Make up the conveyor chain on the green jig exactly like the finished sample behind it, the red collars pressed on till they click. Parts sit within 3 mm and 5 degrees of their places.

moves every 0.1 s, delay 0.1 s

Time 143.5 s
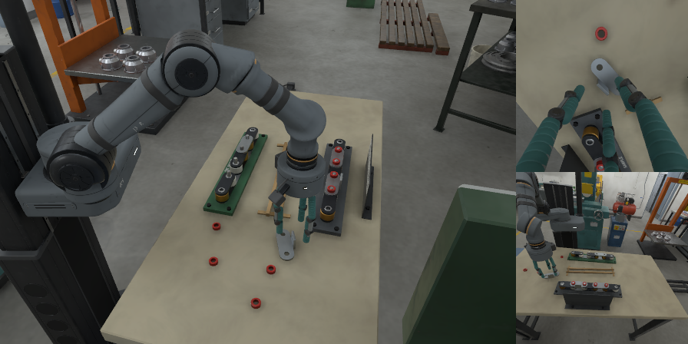C538 R523670409500600501400500491062e473565404

hold
R500508500499499500472
R500517500
R500519500
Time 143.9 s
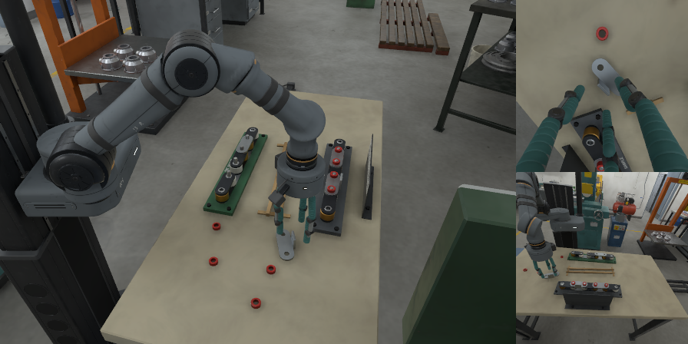C538 R523672409500600500400500490061e473566404

R500517499e501512498
R499510500e500507499
Re499501500
hold
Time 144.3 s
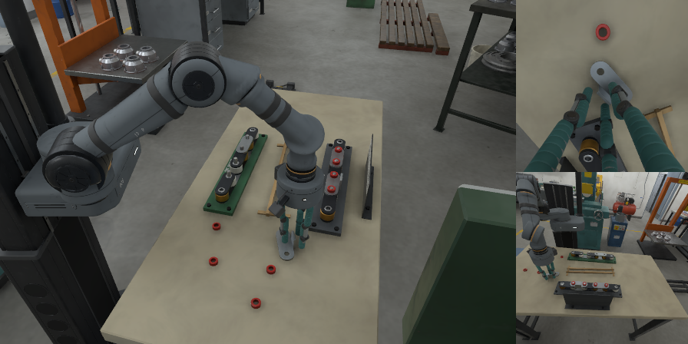C538 R522679409500600499401500490034e475570404

hold
R500500499500500500473
hold
R500500500
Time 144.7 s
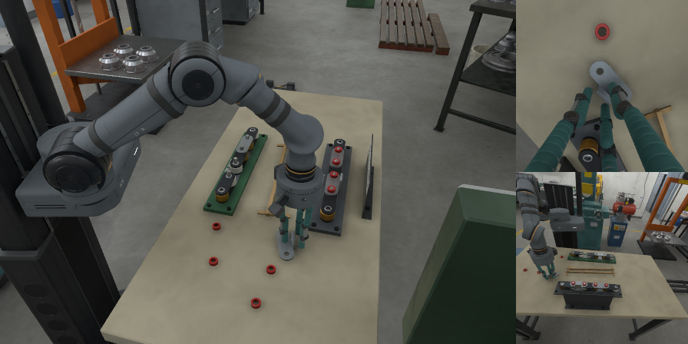C538 R522678409500600499401500490030e475570404

hold
hold
hold
hold
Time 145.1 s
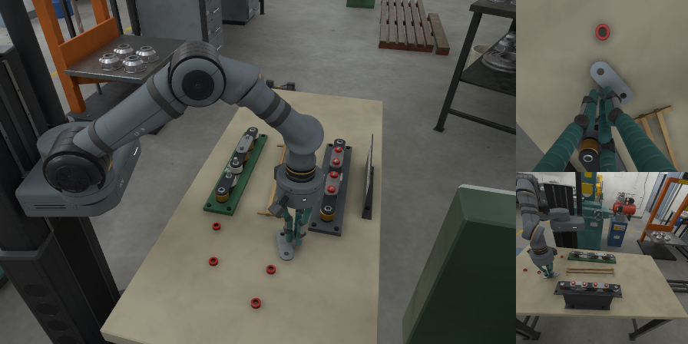C538 R522678409500600499401500490013e475570404

hold
R500498501
R499488503
R496475507
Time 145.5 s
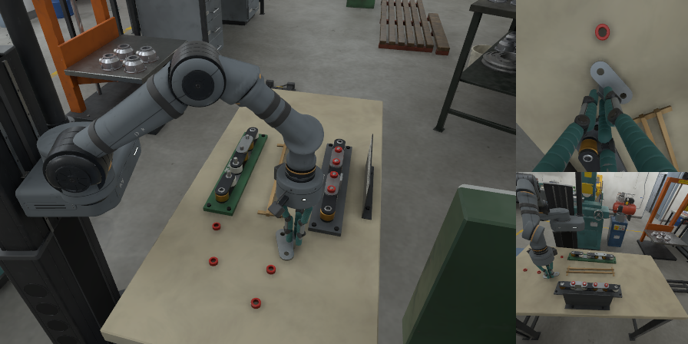C538 R522678409500600499401500490012e474569404

R489467517500502500500
R481465528500505500500
R475471538500507500500
R471478545500509501500
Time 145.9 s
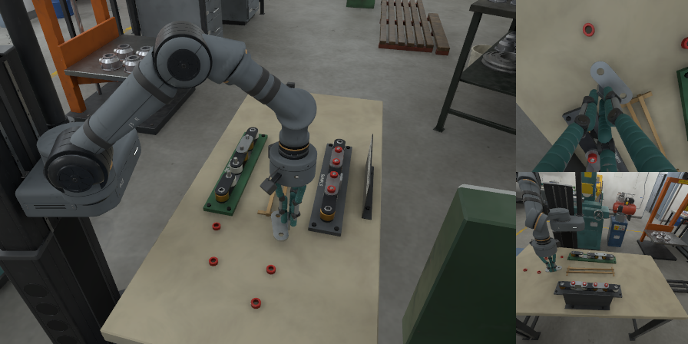C538 R518666416501600500400501493012e468561407

R469486548500510501500
R468492550500510501500
R468496550500510501500
R469498549501510501500
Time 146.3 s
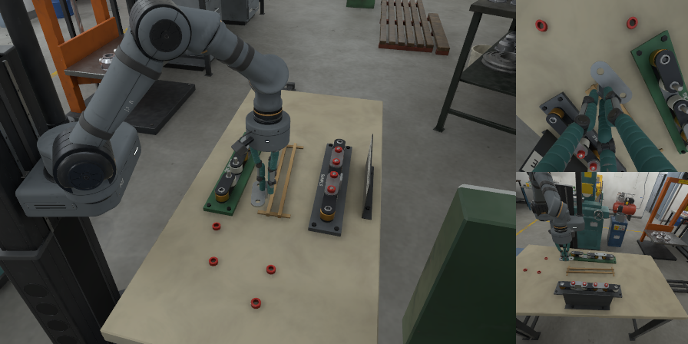C538 R505659437501600499400501508012e458554417

R469499549501510501500e488499522
R470500547501509501500e489502523
R475501538500506501500
R483501526501504501500
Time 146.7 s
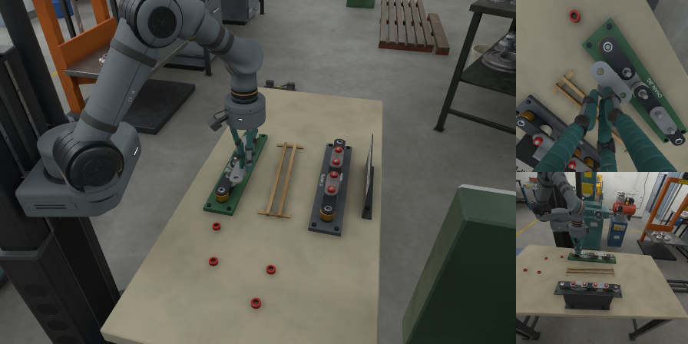C538 R491658458501600499403501522012e452553428

R492501513
hold
hold
hold
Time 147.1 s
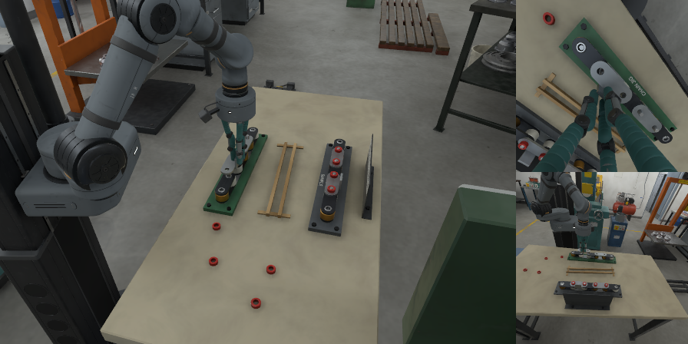C538 R486659466500600500403500526012e451553431

R502498504
R503498508
R502502506
R501506502
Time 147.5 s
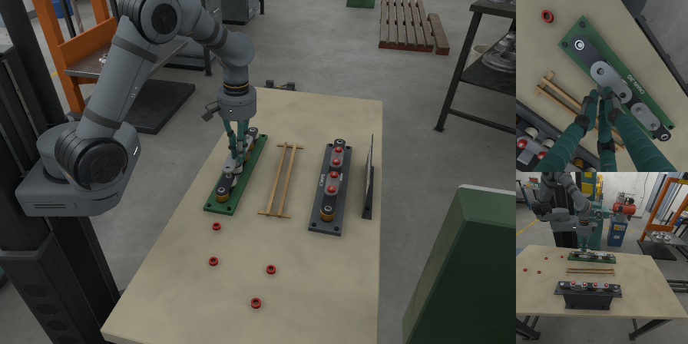C538 R487658467500600500403500526012e452553432

R500507500
R500507499
R500508500
R500508500
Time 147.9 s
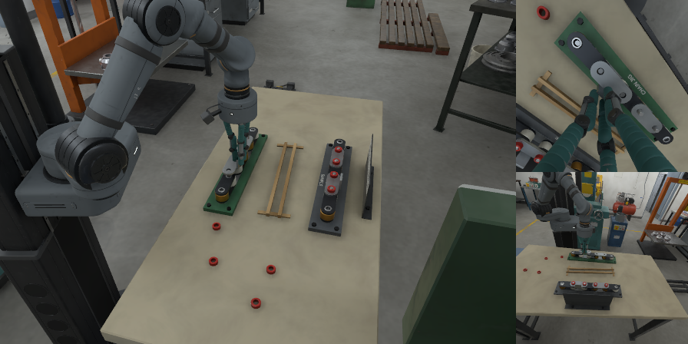C538 R487662468500600500403500526012e453555433

R500507500
R500505500
hold
hold
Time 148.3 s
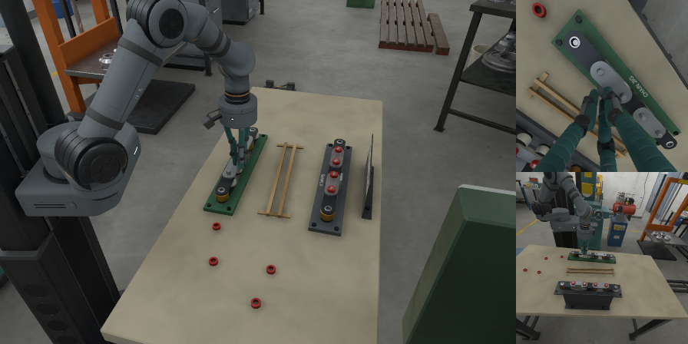C538 R487665468500600500403500526012e454556434

R500501500500500500524
hold
hold
hold
